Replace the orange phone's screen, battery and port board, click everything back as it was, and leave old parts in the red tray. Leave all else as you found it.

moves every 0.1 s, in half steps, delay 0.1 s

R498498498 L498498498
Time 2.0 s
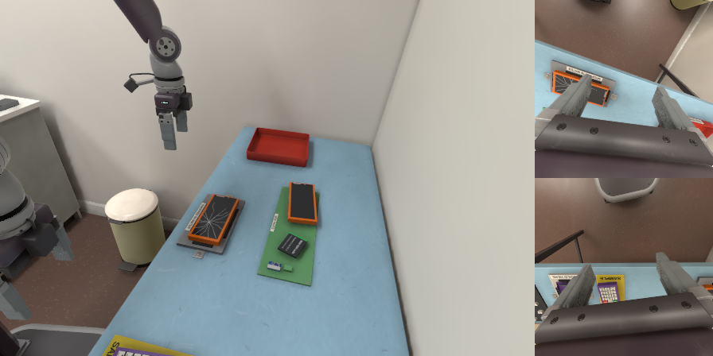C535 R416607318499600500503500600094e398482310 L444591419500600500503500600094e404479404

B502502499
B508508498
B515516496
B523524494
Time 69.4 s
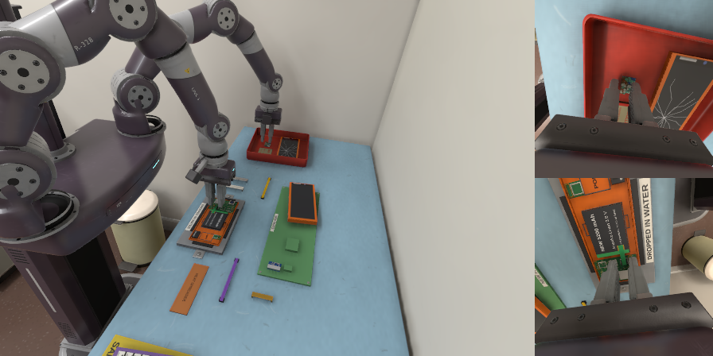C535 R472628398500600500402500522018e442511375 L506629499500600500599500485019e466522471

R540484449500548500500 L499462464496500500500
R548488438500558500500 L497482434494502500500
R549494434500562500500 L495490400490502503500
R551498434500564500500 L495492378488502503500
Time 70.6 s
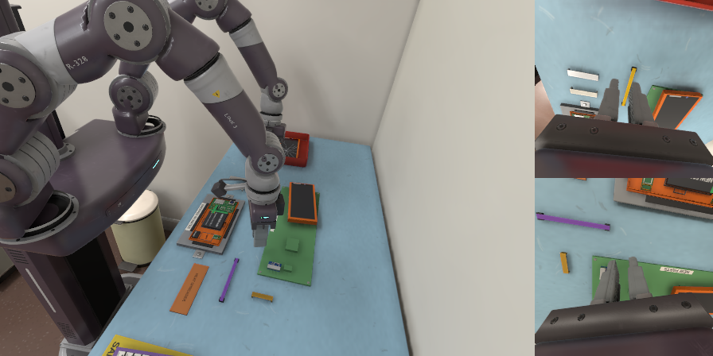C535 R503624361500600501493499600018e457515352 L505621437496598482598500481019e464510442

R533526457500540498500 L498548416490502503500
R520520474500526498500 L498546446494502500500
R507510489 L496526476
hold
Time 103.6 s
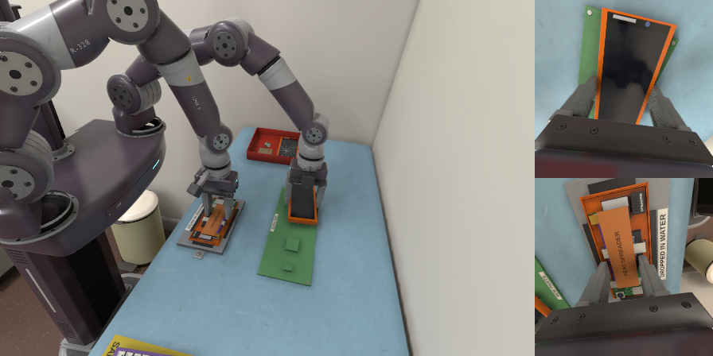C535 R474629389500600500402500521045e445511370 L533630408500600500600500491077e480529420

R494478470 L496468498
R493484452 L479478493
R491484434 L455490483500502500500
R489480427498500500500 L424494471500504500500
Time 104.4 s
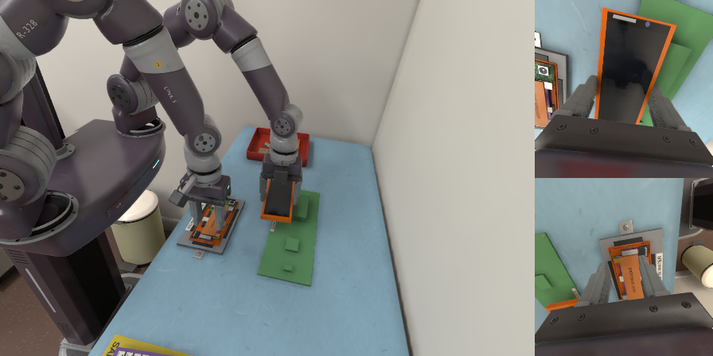C535 R472620368501600501402500521045e438502356 L512624400501600500599499488077e467515416

R491480426 L385498460500508502500
R489480427 L385502460500506502500
R489480429498500498500 L389508462498506502500
R492484444 L412514472498506504500
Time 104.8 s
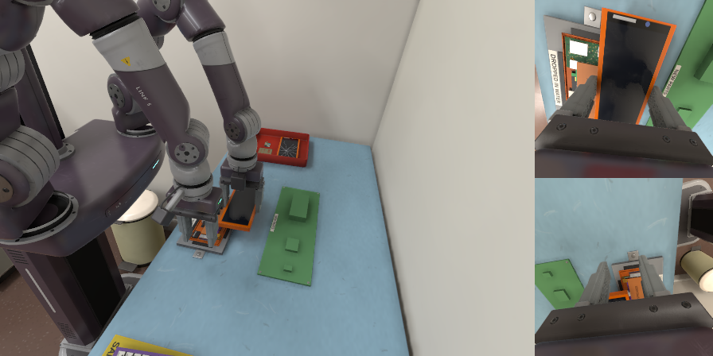C535 R470616352501600501402500521045e433499347 L487624391501600501599499483077e454509411

R493488460 L438516480
R497494480 L467512488500502502500
R500498494
L496500500
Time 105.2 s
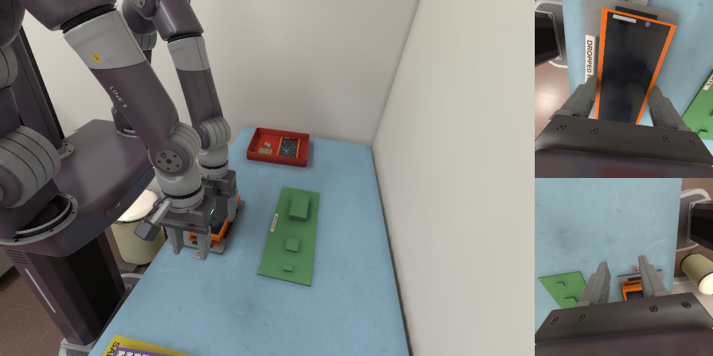C535 R468613343501600501402501521045e430497343 L473627386500600501598500480077e449508407

hold
R498498500
hold
L500500502
L500506502
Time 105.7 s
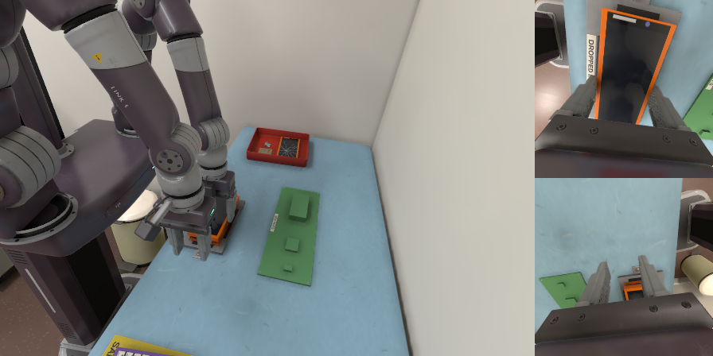C535 R469613343501600500402501521045e431497343 L473627386500600501598500480077e449508406

L500512500498500500500
L498514500
L498514502
L498518502
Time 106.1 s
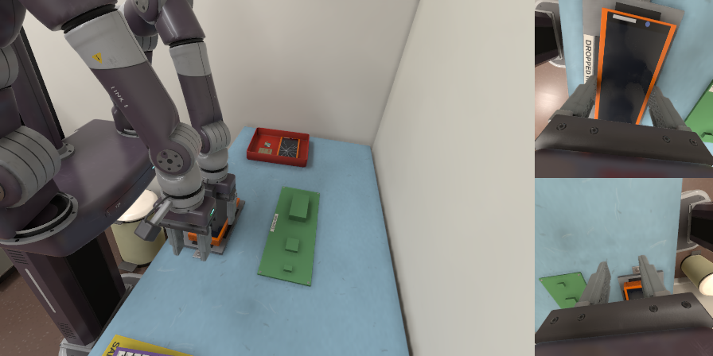C535 R469613343501600500402501521045e431497343 L473630386499600500598501480077e450510406

L498520500
L500522500
L500518500
L500510500
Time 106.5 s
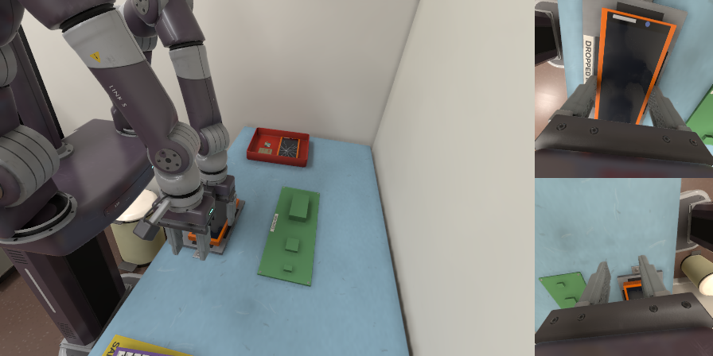C535 R468613343501600500402501521045e431497343 L473631387500600500598500480077e451511405

L500502500
hold
hold
hold
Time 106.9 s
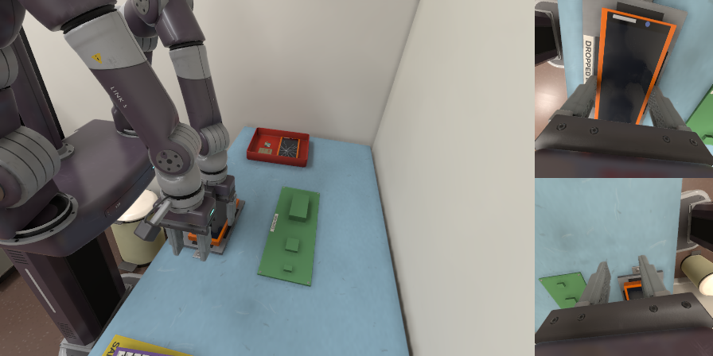C535 R468613343501600500402501521045e430497343 L473631387500600500598500480077e451510405

hold
L500498500500500500500
hold
hold
hold
L498498500
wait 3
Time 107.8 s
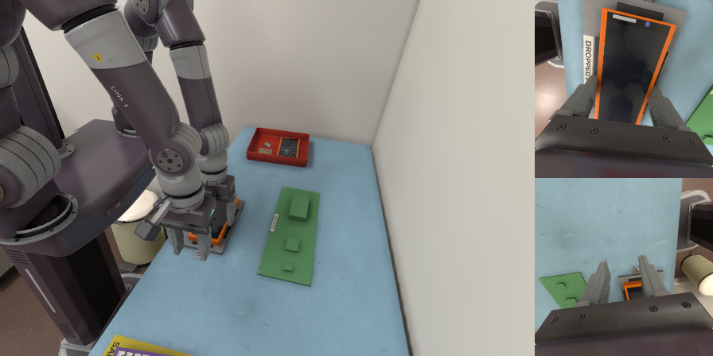C535 R469613343501600500402501521045e430497343 L473631387500600500598500480077e450510405

L498498500500500500510
hold
hold
L500488502
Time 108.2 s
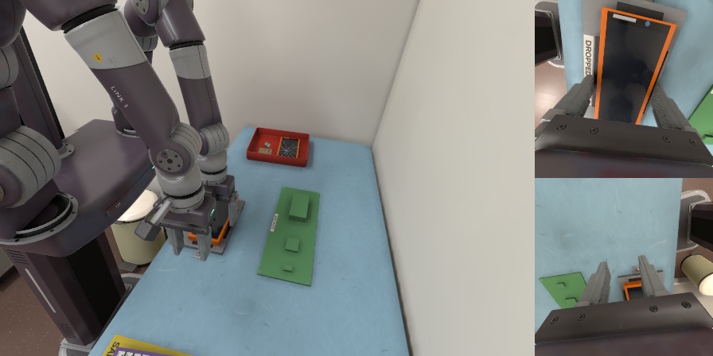C535 R469613343501600500402501521045e431497343 L473631386500600500598500480087e450510405

L500474502
L498468500
L498470502
L501472516
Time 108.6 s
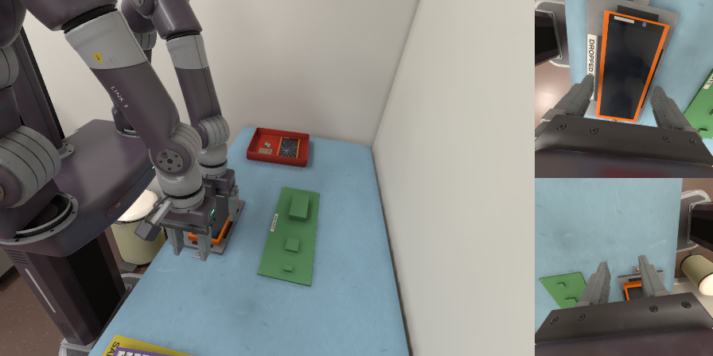C535 R469613343501600500402501521045e431497343 L473626386500600500598500480087e448507407

L507470536
L512460555
L513454567
L510460559
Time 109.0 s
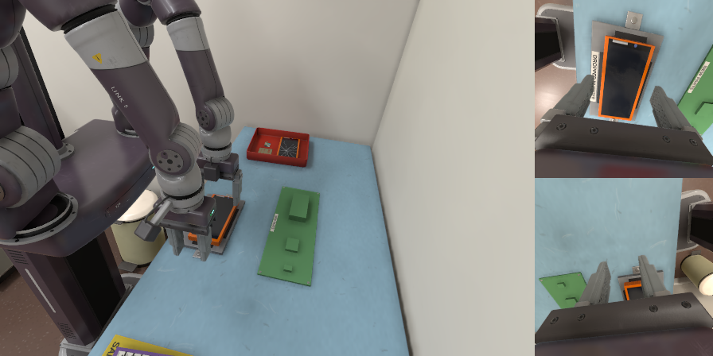C535 R469613343501600500402501521045e431497343 L475618395500600500598500480087e445503414

L507470542
L504484522
L501494508
hold
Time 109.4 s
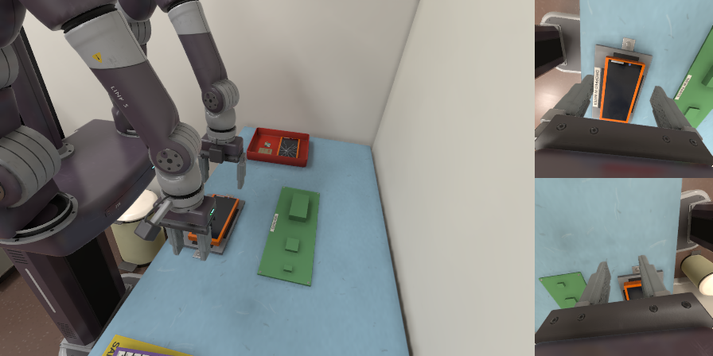C535 R469613343501600500402501521045e431497343 L477613403500600500598500480087e442498421

hold
hold
hold
hold
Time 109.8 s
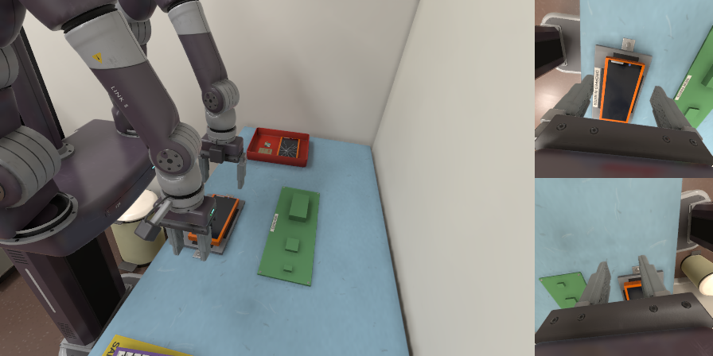C535 R469613343501600500402501521045e431497343 L477613403500600500598500480087e442498421

hold
hold
hold
hold
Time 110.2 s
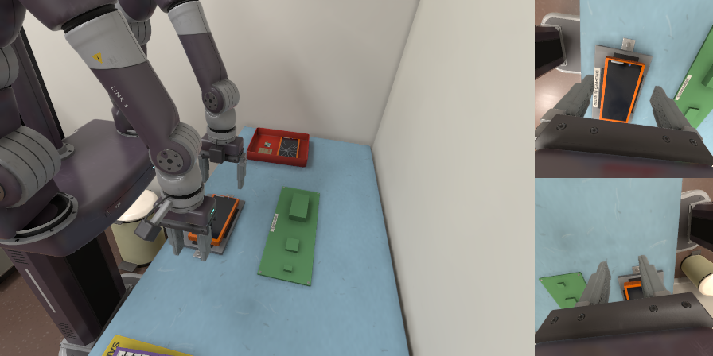C535 R469613343501600500402501521045e431497343 L477613403500600500598500480087e442498421

done
